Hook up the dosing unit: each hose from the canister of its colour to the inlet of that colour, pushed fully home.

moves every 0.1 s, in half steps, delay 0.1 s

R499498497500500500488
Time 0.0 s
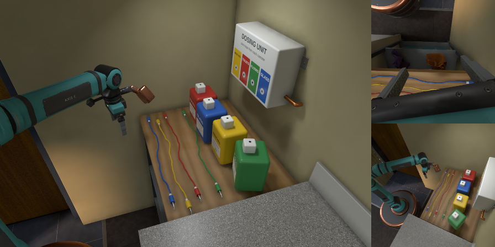C537 R428663462500600500447500585110

R516502487499494502500
R539506470496484505476
R573514449492470510500
R599520431489458513479
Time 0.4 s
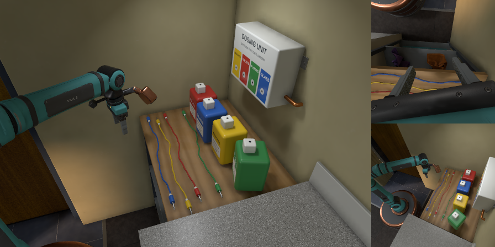C537 R431664460499600499443500582078

R619524419485448516500
R626526411484440515478
R631526409482436514500
R632526407480432512489
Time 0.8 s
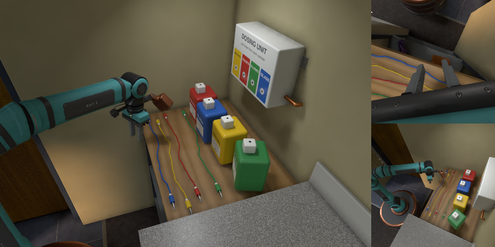C537 R450668447492599489422500562035

R634526406479430509500
R636526406480430507500
R637524409479430505500
R641524410480430503500
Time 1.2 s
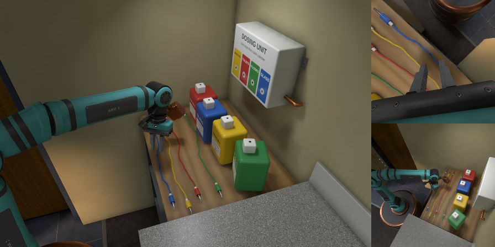C537 R472673433493597475404500527025

R644524416478430500500
R647522419479432498500
R649522424480436497500
R651520429481440495500
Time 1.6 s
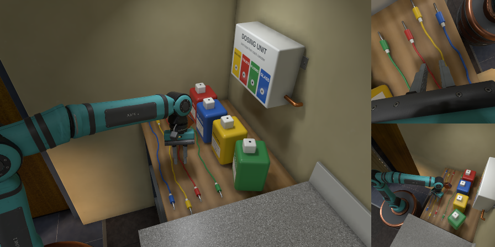C537 R496677419504593464401499489025

R639518438481450493500
R620514449483460494500
R586508466490472494500
R550502481
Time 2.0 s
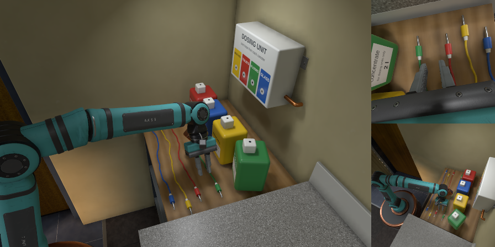C537 R518681410516589458407499462025

hold
R505498498
hold
hold
hold
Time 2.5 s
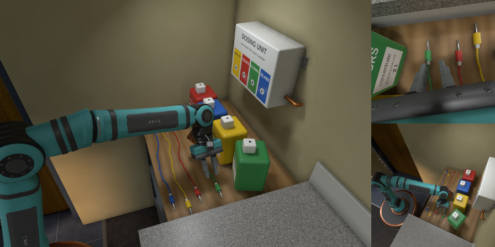C537 R522681408520588458409500458025

hold
R498496499
R496496499
hold
hold
R498496499
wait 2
R508520507501502496505
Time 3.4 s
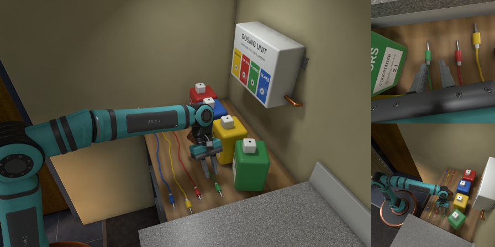C537 R522681408520588458409500458025

R517540513501506492507
R521554512501506492500
R519552507503504493500
R513542499502502494500
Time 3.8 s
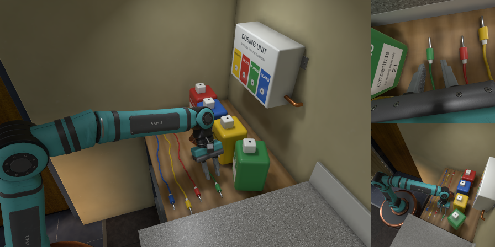C537 R524686410521588457408503460032

R507536494
R503524493
R500512496500500500500
hold
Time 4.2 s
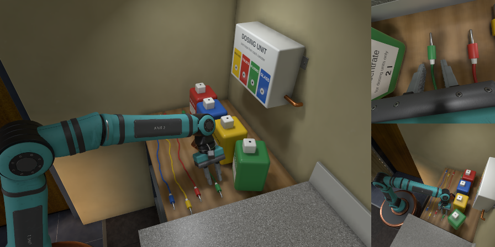C537 R526693409523588458408505461032

hold
R500496500500500500468
hold
hold
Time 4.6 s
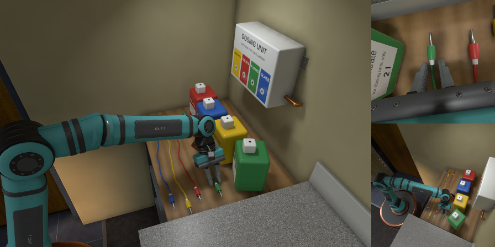C537 R526693409523588458408505461013

hold
hold
hold
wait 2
R498500499500500500520
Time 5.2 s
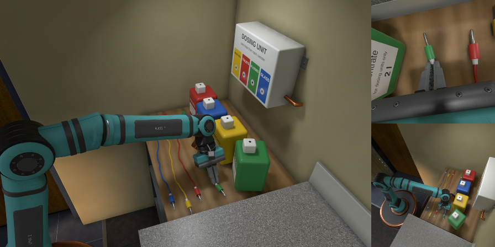C537 R526693409523588458408505461005

hold
hold
hold
R494488500502500501488
R489474502
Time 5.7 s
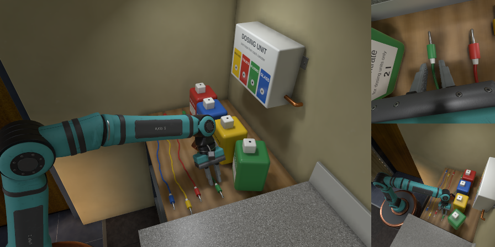C537 R526693409523588458408505461025

R483460506500500500505
R479452509
R482458508
hold
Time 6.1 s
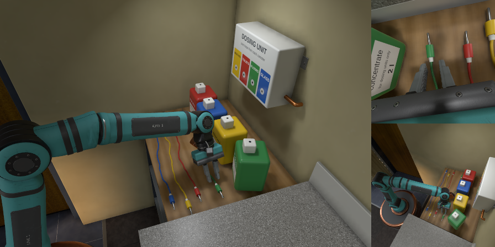C537 R524688410522588458408505461026

hold
hold
hold
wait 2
R510518497499494504506
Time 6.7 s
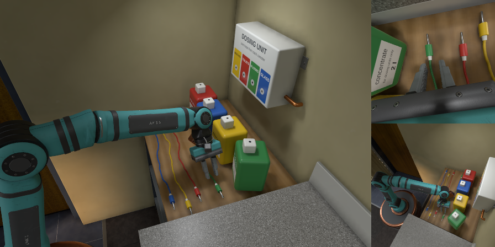C537 R523685411522588458408505461026

R519538494496488509500
R523550490
R516546485498492506500
R508528486
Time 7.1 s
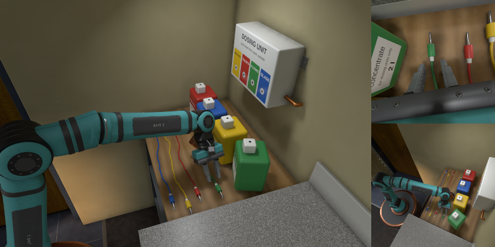C537 R526690410521588457410501457032

hold
hold
hold
R500498500500500500469
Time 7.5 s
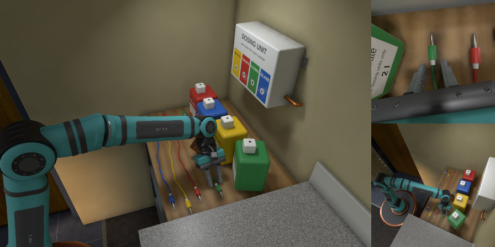C537 R527694408521588458410500455032

hold
hold
R498498499
hold
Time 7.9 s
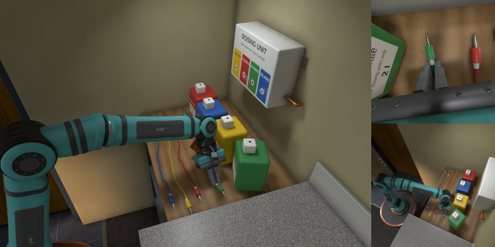C537 R527694409521588458410500455009

hold
R493466502500496500500
R489432506500488500500
R485394518502474501500
R484372530502458501500
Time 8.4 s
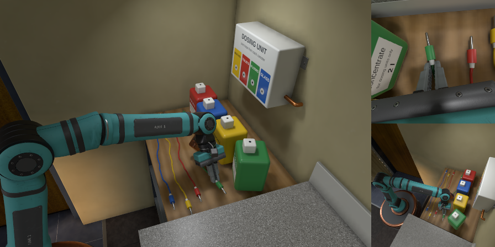C537 R526688409523588458412500452008

R489358545500446500500
R493354553500440500500
R503354559500438500500
R511354562501438498500
